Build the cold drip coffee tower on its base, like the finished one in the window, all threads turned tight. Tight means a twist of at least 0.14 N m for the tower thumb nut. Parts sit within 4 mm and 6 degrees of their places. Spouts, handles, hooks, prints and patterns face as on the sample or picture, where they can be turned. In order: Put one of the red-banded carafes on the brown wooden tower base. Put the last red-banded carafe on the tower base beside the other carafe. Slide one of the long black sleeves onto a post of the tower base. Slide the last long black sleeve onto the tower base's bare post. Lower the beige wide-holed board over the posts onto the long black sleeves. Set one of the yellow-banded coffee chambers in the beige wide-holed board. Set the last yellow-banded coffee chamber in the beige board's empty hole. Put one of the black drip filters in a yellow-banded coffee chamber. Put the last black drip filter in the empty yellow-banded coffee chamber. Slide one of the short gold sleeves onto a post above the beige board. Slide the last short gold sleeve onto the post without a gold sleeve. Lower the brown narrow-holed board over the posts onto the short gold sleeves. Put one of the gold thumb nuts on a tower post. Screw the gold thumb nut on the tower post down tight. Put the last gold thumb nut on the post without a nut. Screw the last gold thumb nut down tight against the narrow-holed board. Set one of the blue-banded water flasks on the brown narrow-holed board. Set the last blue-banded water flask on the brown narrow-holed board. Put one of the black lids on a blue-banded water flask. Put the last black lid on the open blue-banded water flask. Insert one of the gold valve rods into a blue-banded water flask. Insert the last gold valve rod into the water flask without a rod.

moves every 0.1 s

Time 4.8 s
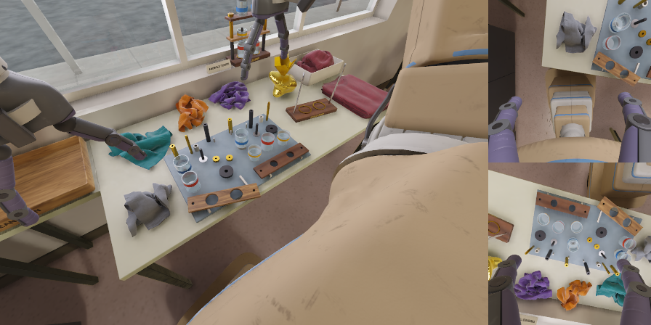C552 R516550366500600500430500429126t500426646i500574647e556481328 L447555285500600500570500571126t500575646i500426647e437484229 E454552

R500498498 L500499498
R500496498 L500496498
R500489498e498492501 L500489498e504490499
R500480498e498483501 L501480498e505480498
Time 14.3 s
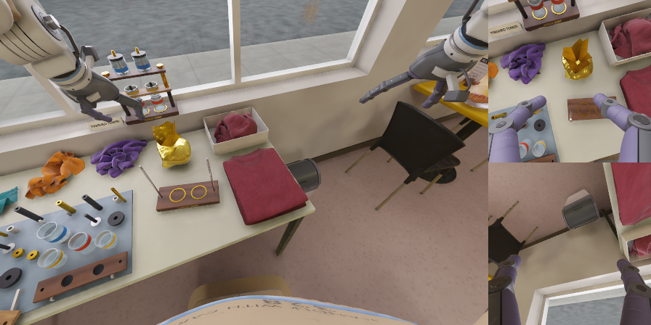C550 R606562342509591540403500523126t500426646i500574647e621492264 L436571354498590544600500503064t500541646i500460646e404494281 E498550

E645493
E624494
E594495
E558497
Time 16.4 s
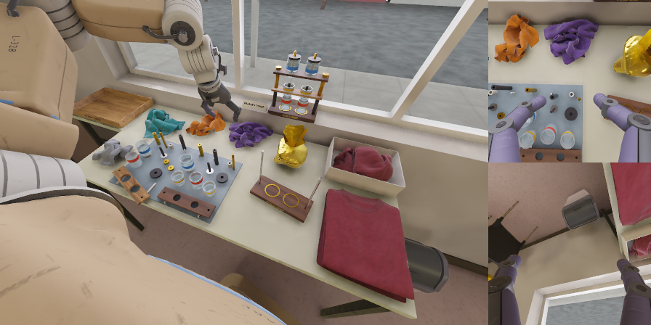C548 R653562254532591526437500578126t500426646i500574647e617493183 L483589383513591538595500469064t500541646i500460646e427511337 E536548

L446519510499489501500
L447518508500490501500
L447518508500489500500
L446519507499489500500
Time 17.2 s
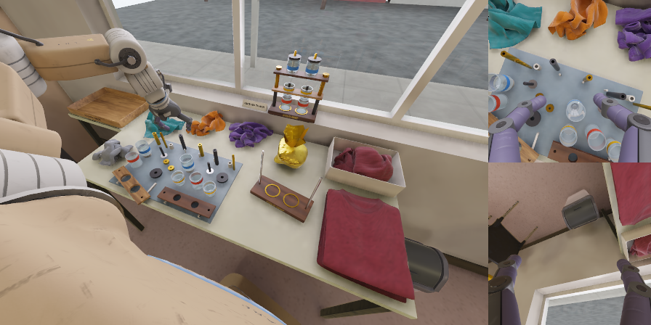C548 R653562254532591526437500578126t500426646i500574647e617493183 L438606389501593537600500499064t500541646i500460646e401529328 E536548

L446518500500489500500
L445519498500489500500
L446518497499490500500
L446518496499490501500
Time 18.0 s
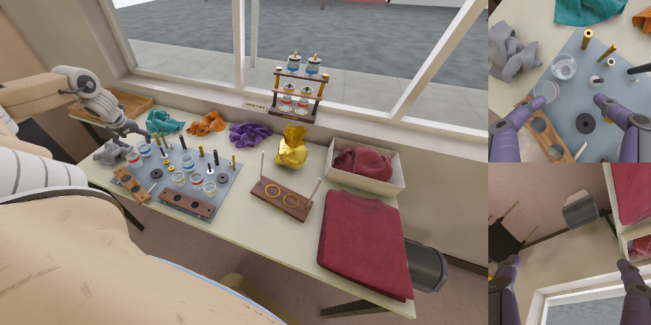C548 R653563254532591526437500578126t500426646i500574647e617493183 L394623386491594533596499529064t500541646i500460646e387542314 E536548

L467512493499493500500
L477507495500495501500
L486503496500497501500
L492501497
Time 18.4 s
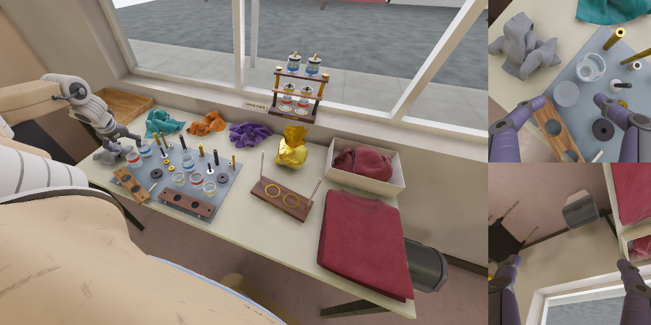C548 R653563254532591526437500578126t500426646i500574647e618493183 L385627385488594532594500534064t500541646i500460646e386543312 E536548

L497499498500499500500
L500498499
hold
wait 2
L502498499
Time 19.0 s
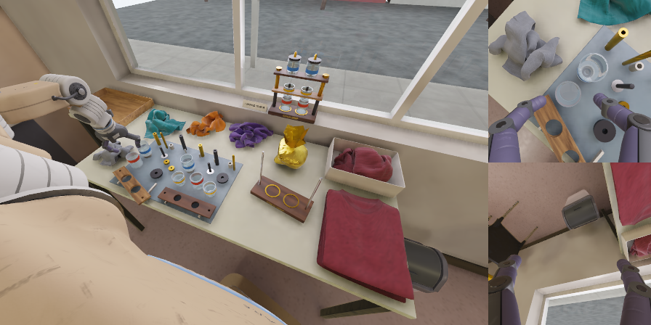C548 R653563254532591526437500578126t500426646i500574647e617493183 L385627385488594532594500535064t500541646i500460646e386543312 E536548

hold
hold
hold
L499502499
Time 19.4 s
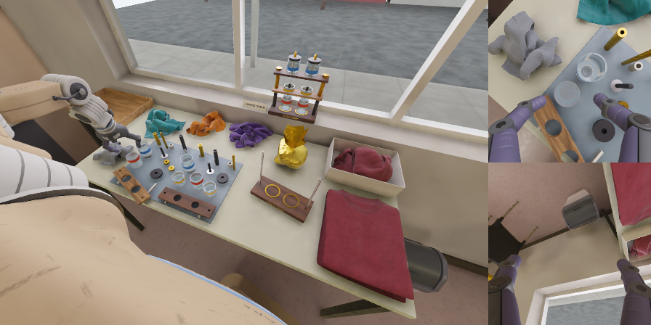C548 R653563254532591526437500578126t500426646i500574647e617493184 L385627385488594532594500535064t500541646i500460646e386543312 E536548

L498508499
L497517500
L497522501501500500500
L497523500
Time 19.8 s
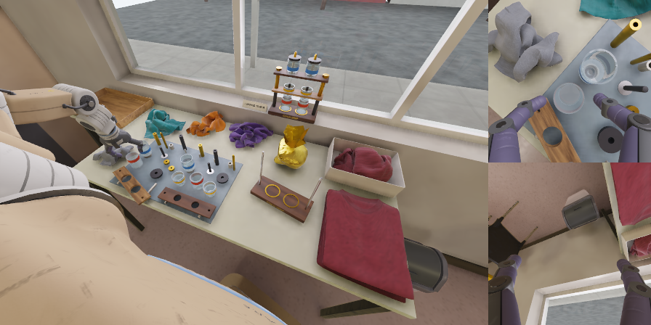C548 R653563254532591526437500578126t500426646i500574647e617493183 L384635386488594532594500535064t500541646i500460646e388542315 E536548

L499519499t500494500i500506500
L500514498t500488500i500512500
L500509498t500488500
L500504499t500499500i500502500
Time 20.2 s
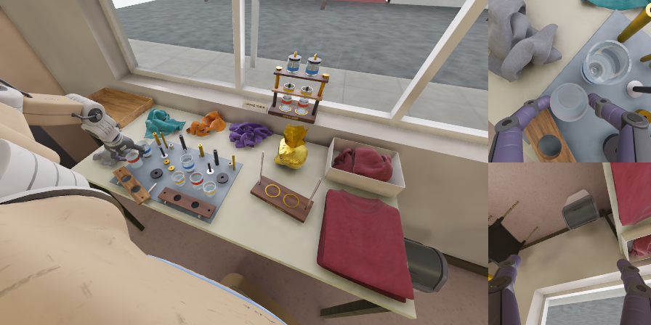C548 R653563254532591526437500578126t500426646i500574647e617493183 L384641386488594532594500535045t500531646i500469646e390542318 E536548

Lt500494498i500510498
Lt500487497i500520495
Lt500482495i500526492
hold
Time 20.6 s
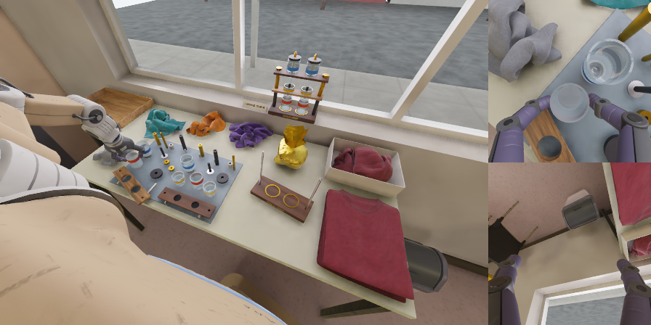C548 R653563254532591526437500578126t500426646i500574647e617493183 L384642386488594532594500535043t500530646i500471646e391542319 E536548

Lt500481495i500526492
L501497499t500482495
L501493499
L500487498
L500478498
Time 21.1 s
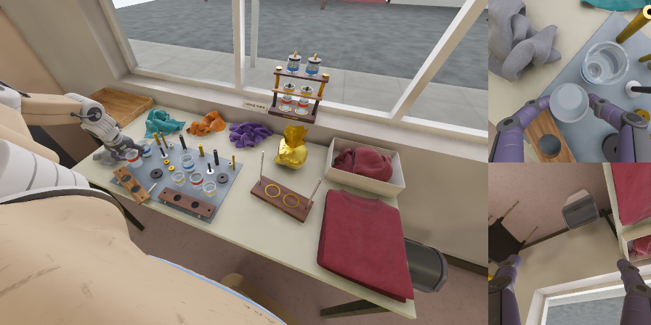C548 R653563254532591526437500578126t500426646i500574647e617493183 L384640385488594532594500535042t500529645i500471646e389542317 E536548

L500469498
L501460499
L505454501500502500500
L516453506500505500500
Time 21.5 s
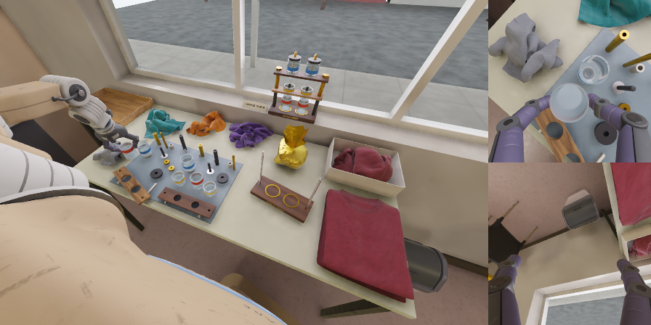C548 R653563254532591526437500578126t500426646i500574647e618493183 L385625386489594533594499534042t500529645i500471646e385543312 E536548

L529456511499508500500
L541468515499511501500
L549479517500512501500
L554485516500514500500
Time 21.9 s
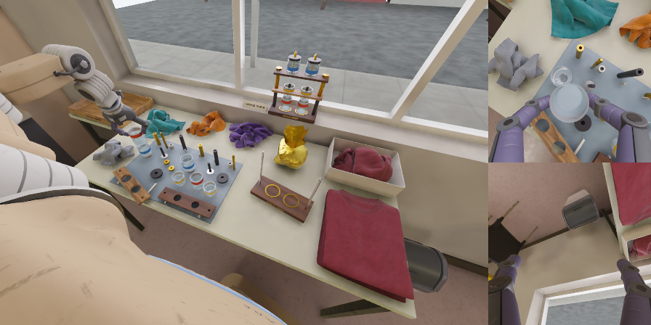C548 R653563254532591526437500578126t500426646i500574647e617493184 L400611392493594534598500520042t500529645i500471646e390538318 E536548

L554487512500514499500
L556487510500515499500
L556487508500514500500
L555487505500514500500
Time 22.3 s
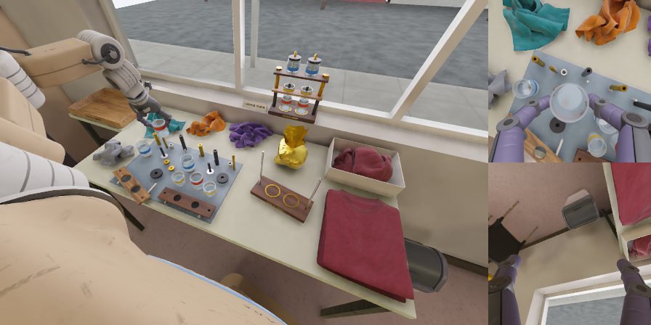C548 R653563254532591526437500578126t500426646i500574647e617493183 L423607397500594534600500500042t500529645i500471646e398534327 E536548

L555487502500514500500
L555487500500515500500
L557487498500515499500
L555487495500514499500
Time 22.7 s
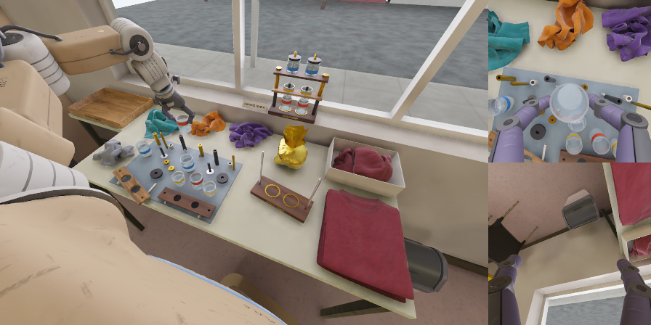C548 R653563254532591526437500578126t500426646i500574647e617493183 L447602397507594533598500479042t500529645i500471646e408530334 E536548

L555487492500514500500e528486513
L555487489500515500500e529486512
L555486487500515500500
L554487484500515499500
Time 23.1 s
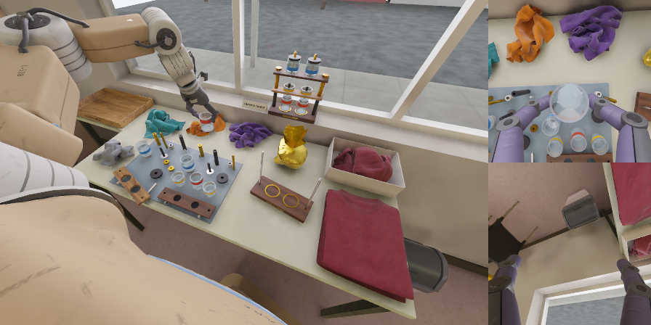C548 R653563254532591526437500578126t500426646i500574647e617493183 L470598394513594531591501459042t500529645i500471646e419525338 E536548

L553487482500515499500
L551488480500515499500e530488506
L552487478500515500500e532484504
L550487475500515500500e532486503
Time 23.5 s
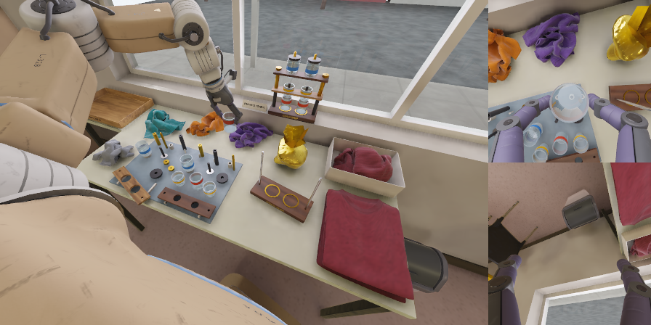C548 R653563254532591526437500578126t500426646i500574647e617493183 L492593386520594528580501440042t500529645i500471646e431520341 E536548

L548487472500515500500e531490502
L547487469500515499500e531492501
L546488468500515499500e530491499
L544494466500515500500
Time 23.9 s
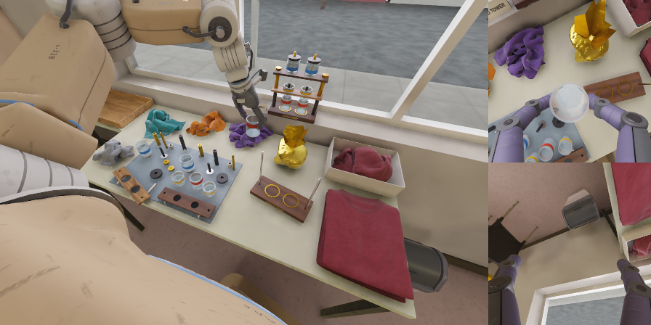C548 R653563254532591526437500578126t500426646i500574647e617493183 L512588374526594523566501425042t500529645i500471646e443515341 E536548

L543502464499515500500
L537516466499513500500
L531530468500512499500
L526540471500511499500
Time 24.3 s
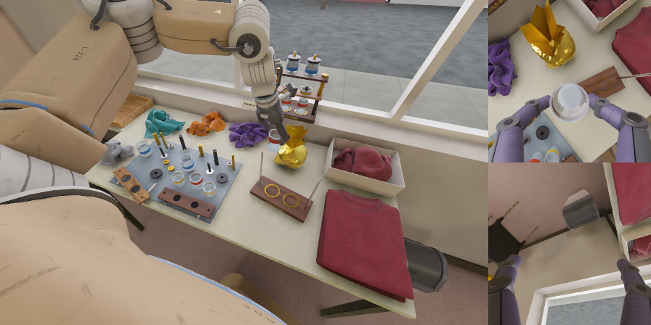C548 R653563254532591526437500578126t500426646i500574647e617493183 L528595359529594517550501413042t500529645i500471646e455518341 E536548

L522543473500510499500
L520545474500509499500
L519546473500509499500
L517542475500509500500
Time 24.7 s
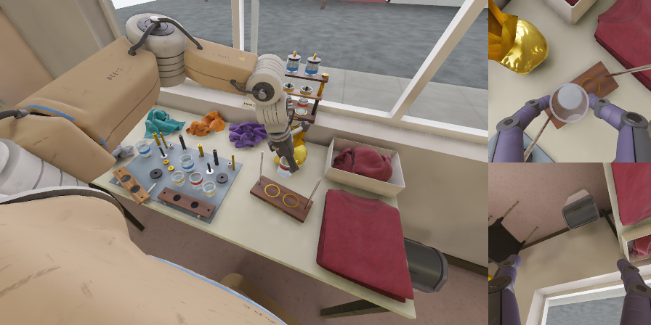C548 R653563254532591526437500578126t500426646i500574647e617493183 L538614348532594513537500407042t500529645i500471646e465529341 E536548

L515540475500508500500
L513534478500507499500
L510526483500506499500
L506519488500504499500
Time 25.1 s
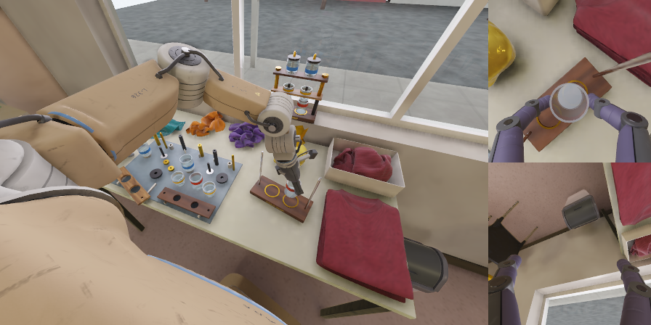C548 R653563254532591526437500578126t500426646i500574647e616493183 L544629339532594509527500404042t500529645i500471646e473538339 E536548

L503512492500502499500
L501504496500501500500
L499500498500501500500
hold
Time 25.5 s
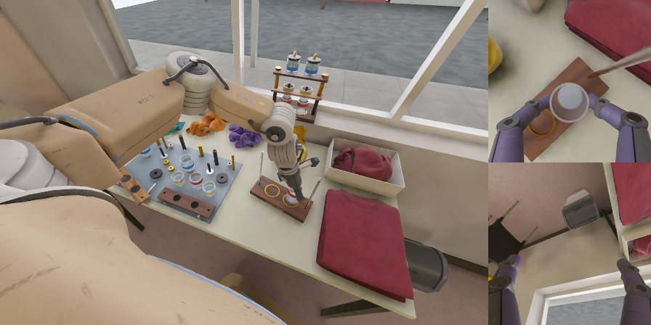C548 R653563254532591526437500578126t500426646i500574647e616493183 L545633337533594509525500403042t500529645i500471646e474541338 E536548

hold
hold
hold
L498499500
L497499501
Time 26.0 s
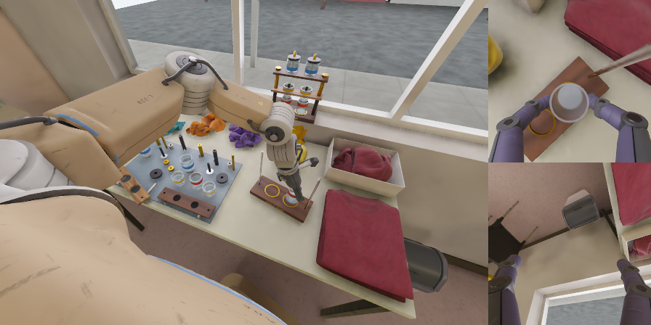C548 R653563254532591526437500578126t500426646i500574647e616493183 L545633337533594509525500403042t500529645i500471646e474541339 E536548

hold
hold
hold
L499502499
L499506500
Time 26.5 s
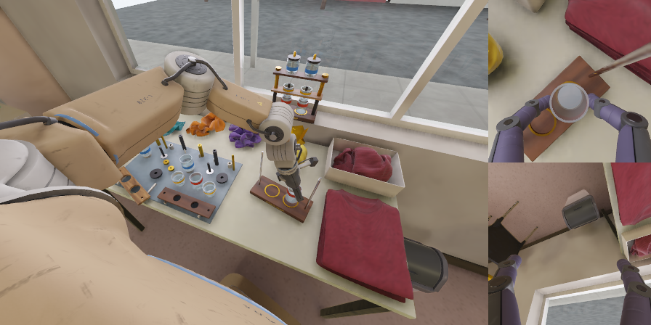C548 R653563254532591526437500578126t500426646i500574647e617493183 L545633337533594509525500403042t500529645i500471646e474541339 E536548

L498509500
L498509500
L498508499
L499506499
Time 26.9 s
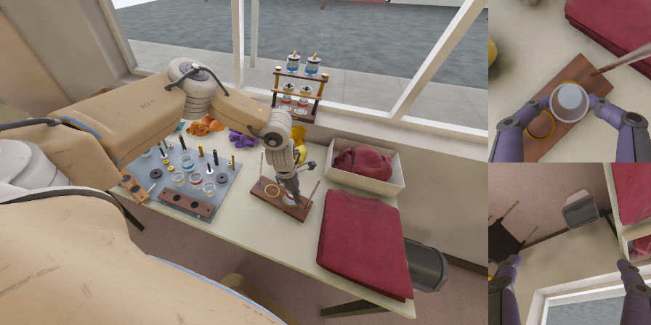C548 R653563254532591526437500578126t500426646i500574647e617493183 L545637337533594508525500403042t500529645i500471646e474544338 E536548

L499503500
L499502500
hold
hold
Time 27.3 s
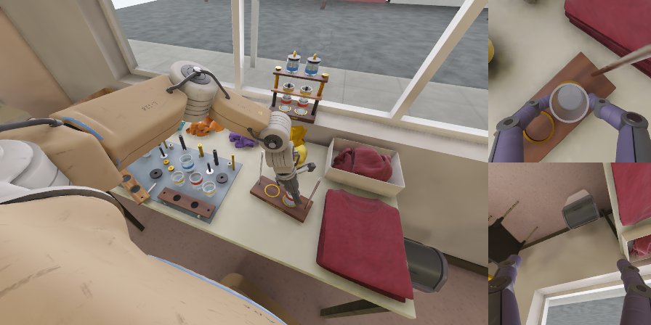C548 R653563254532591526437500578126t500426646i500574647e617493183 L545639337533594509525500403044t500530646i500470646e474545338 E536548

Lt500487497i500520494
Lt500496499i500507499
Lt500501500i500499500
Lt500503500i500497500
Lt500505500i500495500
Lt500507500i500493500
hold
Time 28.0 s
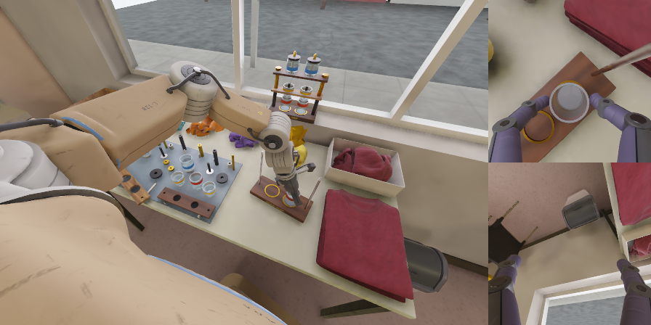C548 R653563254532591526437500578126t500426646i500574647e617493183 L545639337533594509525500403055t500536646i500464646e474545338 E536548

Li500497500
L499497499
L498491500
L498484500500499500500
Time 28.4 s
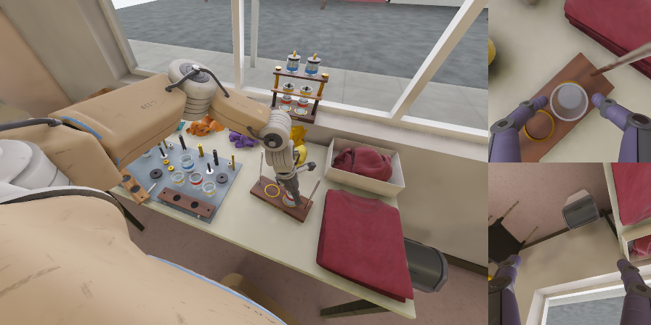C548 R653563254532591526437500578126t500426646i500574647e616493183 L544637337533594509525500403059t500538646i500463646e474544338 E536548

L494474499500497500500
L488467498500494501500t500502500i500497500
L479471498499488502500
L473481498499484503500
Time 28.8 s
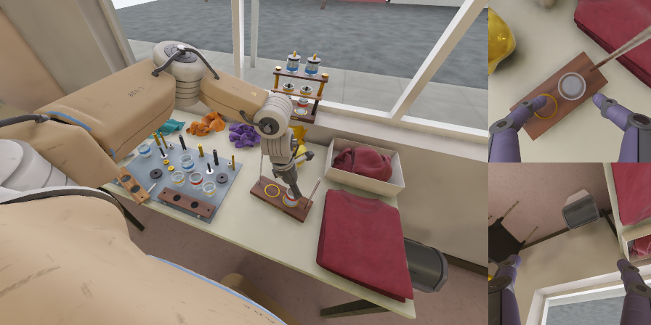C548 R653563254532591526437500578126t500426646i500574647e617493183 L539626337530595512537500407063t500540646i500461646e470537340 E536548

L469491499498481504500
L468497499498480504500
L467501500498480503500
L467502501498480503500
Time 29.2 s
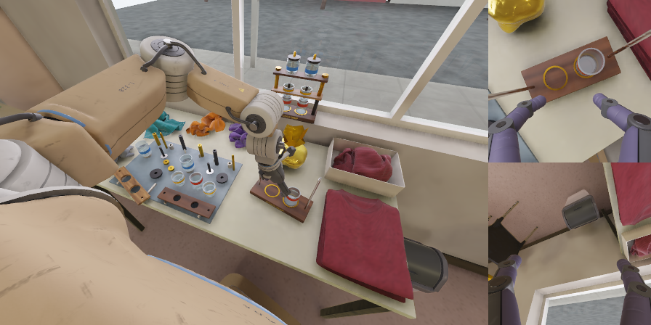C548 R653563254532591526437500578126t500426646i500574647e617493183 L525625337522596517561500421064t500540646i500460646e465535342 E536548

L468502502497480503500
L468502502497480503500e490498502
L468502503497480503500
L468502504497481503500
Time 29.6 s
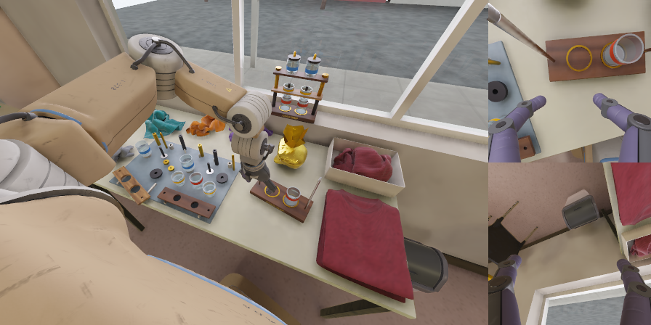C548 R653563254532591526437500578126t500426646i500574647e617493183 L512626338513597518581500442064t500540646i500460646e459535343 E536548

L468501505497481502500
L467502506497480502500
L469502507496480502500
L468502507496480502500
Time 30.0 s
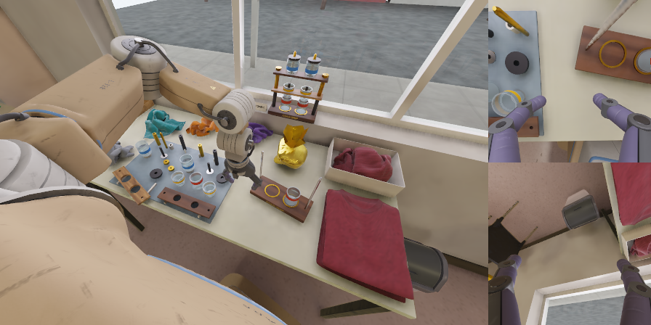C548 R653563254532591526437500578126t500426646i500574647e617493183 L499628341506599516595500468064t500540646i500460646e451535344 E536548

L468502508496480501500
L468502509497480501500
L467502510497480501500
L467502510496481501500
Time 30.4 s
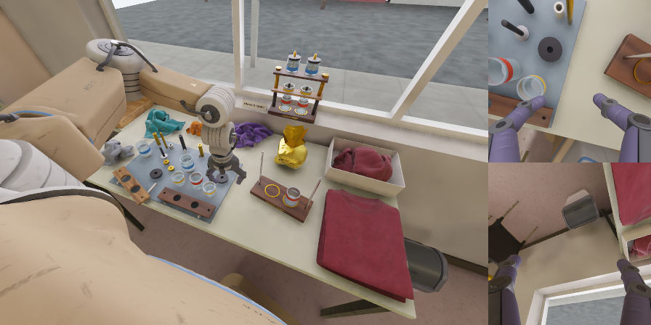C548 R653563254532591526437500578126t500426646i500574647e617493183 L486629345501599512600500496064t500540646i500460646e440536344 E536548

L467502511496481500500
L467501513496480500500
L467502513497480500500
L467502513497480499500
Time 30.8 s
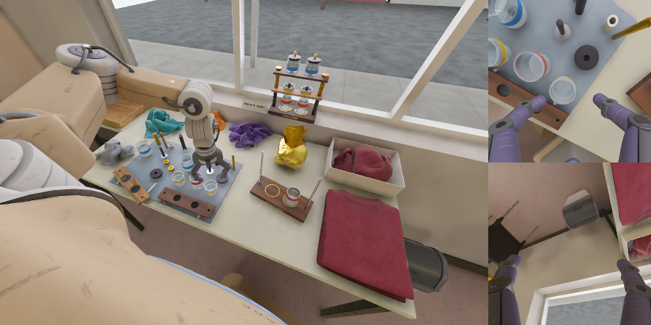C548 R653563254532591526437500578126t500426646i500574647e617493183 L472630350499600506597500525064t500540646i500460646e427538342 E536548

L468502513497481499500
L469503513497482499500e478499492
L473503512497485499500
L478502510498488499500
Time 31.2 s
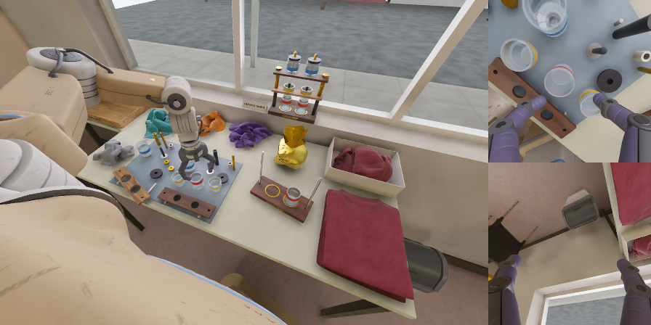C548 R653563254532591526437500578126t500426646i500574647e617493183 L460632356500600501588500547064t500540646i500460646e417538339 E536548

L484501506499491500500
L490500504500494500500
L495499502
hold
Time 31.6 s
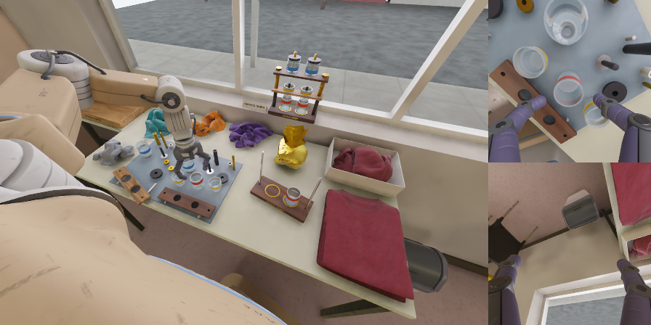C548 R653563254532591526437500578126t500426646i500574647e617493183 L457633358500600500584500554064t500540646i500460646e414538337 E536548

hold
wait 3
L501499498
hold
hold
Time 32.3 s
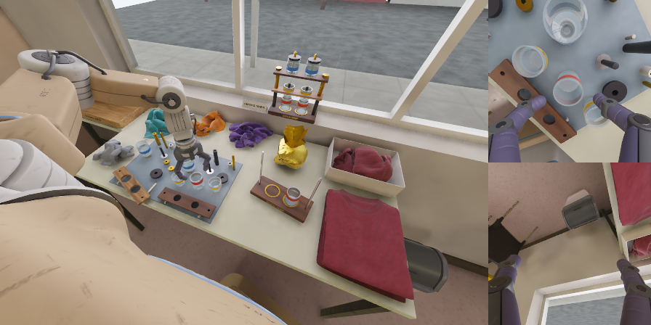C548 R653563254532591526437500578126t500426646i500574647e617493183 L457633357500600500585500553064t500540646i500460646e414538337 E536548

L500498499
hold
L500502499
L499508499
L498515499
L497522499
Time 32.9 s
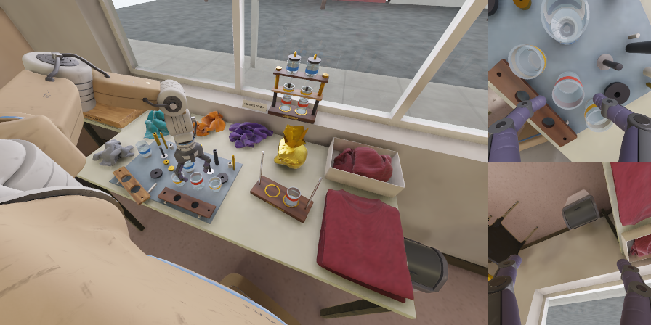C548 R653563254532591526437500578126t500426646i500574647e617493183 L457636357500600500585500553064t500540646i500460646e415540338 E536548

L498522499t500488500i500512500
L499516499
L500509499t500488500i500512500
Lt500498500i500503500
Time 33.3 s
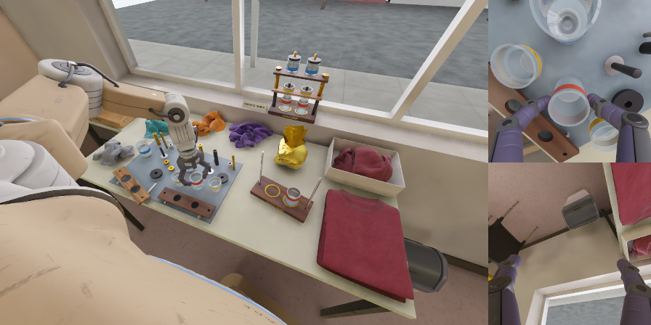C548 R653563254532591526437500578126t500426646i500574647e617493183 L456644357500600500585500553045t500530646i500469646e416543338 E536548

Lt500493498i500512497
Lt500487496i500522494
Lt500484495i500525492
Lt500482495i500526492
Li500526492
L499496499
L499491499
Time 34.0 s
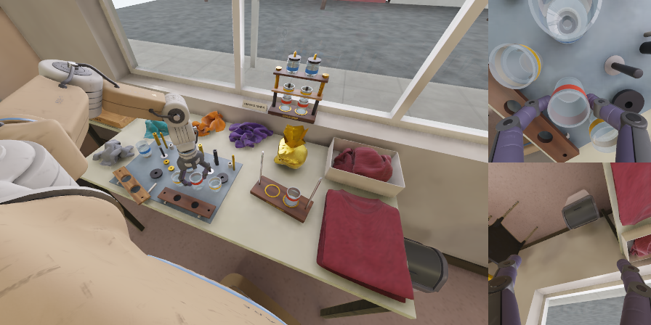C548 R653563254532591526437500578126t500426646i500574647e617493183 L456644357500600500585500553042t500528645i500470646e416543338 E536548

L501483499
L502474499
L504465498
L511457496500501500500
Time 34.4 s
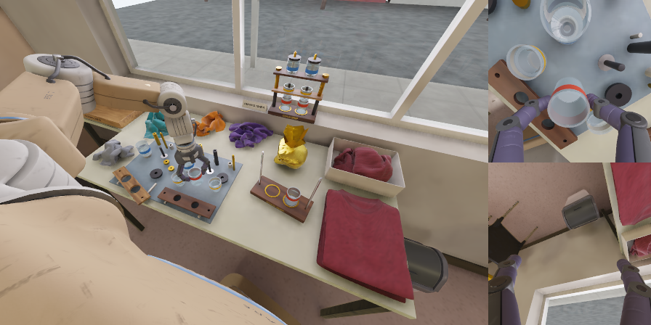C548 R653563254532591526437500578126t500426646i500574647e617493183 L457634357500600501585500553042t500528645i500470646e414539337 E536548

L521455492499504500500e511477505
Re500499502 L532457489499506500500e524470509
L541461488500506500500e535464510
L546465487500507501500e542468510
